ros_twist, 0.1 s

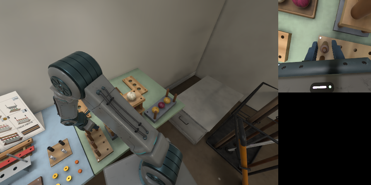R 443 225 73, 17 -30 -94, -87 -49 0, 36. Base. Camera -4 117 771, 62 -28 -73, -41 -91 0

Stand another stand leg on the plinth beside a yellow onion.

twist: {linear: {x: 0.000, y: 0.000, z: 0.000}, angular: {x: 0.00, y: 0.00, z: 0.00}}
gripper: {position: 0.009}
cmd_vel: {linear: {x: 0.000, y: 0.000}, angular: {z: 0.00}}
